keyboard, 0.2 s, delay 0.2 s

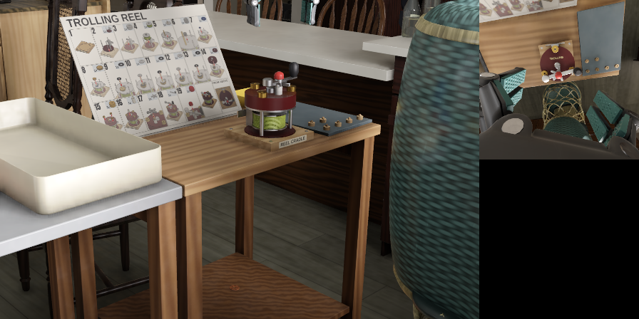R 90 210 1510, 0 100 1, 95 0 31, 112. Camera 473, 0 33 95, 100 -1 0

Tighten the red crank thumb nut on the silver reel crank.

> f29 q5 x44
